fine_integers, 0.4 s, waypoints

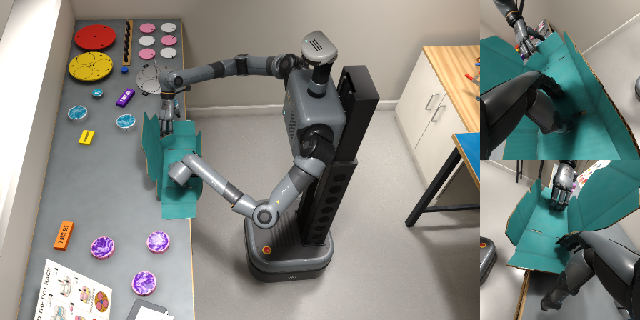R 586 -218 887, -17 1 -99, 35 93 -5, 96, tips 17 -19 119, 30 111 120, 6 113 121, -19 113 118. L 564 71 869, 2 -1 -100, -14 99 -1, 56, tips 18 -10 123, 27 -82 125, 6 -83 125, -16 -83 121. Base. Camera 523 1169 2408, -11 -61 -79, -99 11 5
58612,-21766,88700,-5402,-29218,247,9600,1692,-1890,11862,2965,11115,11995,560,11285,12099,-1856,11265,11808,56436,7147,86879,-2120,31192,-124,5635,1752,-986,12323,2678,-8233,12491,560,-8309,12469,-1586,-8344,12107,0,0,0

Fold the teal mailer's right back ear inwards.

55697,-16403,90700,-5601,-30499,2399,9600,1698,-1918,11799,3021,11240,11983,560,11242,12114,-1885,11252,11824,56466,7263,85074,-1927,31347,-88,5993,1452,-1086,12423,2778,-8933,12491,560,-8442,12525,-1620,-8319,12106,5,0,4
